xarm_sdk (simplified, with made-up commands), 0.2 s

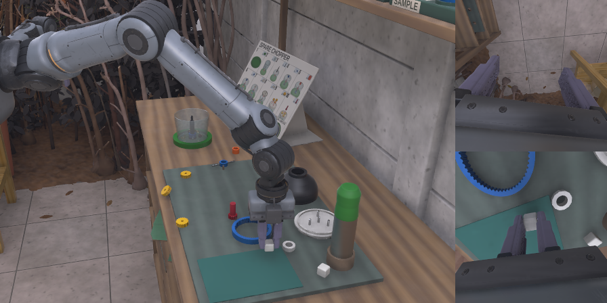R -169 -784 52, 0 1 -100, 10 -100 0, 21. L 666 -11 140, 0 0 -100, 0 100 0, 94. Base. Camera -1049 -714 716, 89 2 -45, 3 -100 0
right.set_servo_cartesian([-168.7, -783.7, 51.6, -179.7, -0.2, 5.7])
right.set_gripper_position(192)
left.set_servo_cartesian([666.0, -10.9, 140.4, 180.0, 0.0, -180.0])
left.set_gripper_position(850)
base.move(0.0, 0.0, 0.0)

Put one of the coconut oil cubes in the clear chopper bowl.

right.set_servo_cartesian([-150.5, -777.8, 71.3, -179.7, -0.2, 7.2])
right.set_gripper_position(184)
left.set_servo_cartesian([666.0, -11.1, 140.4, 180.0, 0.0, -180.0])
